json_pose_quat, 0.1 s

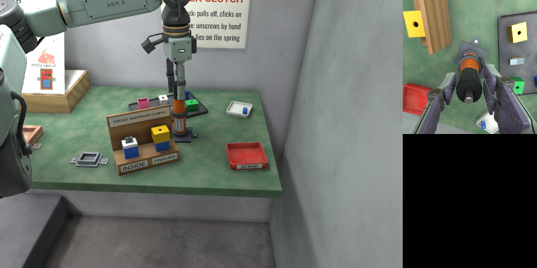R 723 51 914, 0 -1 -100, 61 79 0, 39. Base. Camera 131 -399 1290, 69 44 -58, 54 -84 1
{"arm": {"position": [0.723, 0.051, 0.914], "rotation": [0.001, 0.322, 0.947, -0.003], "gripper": 0.039}, "base": [0.000, 0.000, 0.000]}

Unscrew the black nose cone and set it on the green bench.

{"arm": {"position": [0.723, 0.050, 0.913], "rotation": [0.000, 0.538, 0.843, -0.003]}}
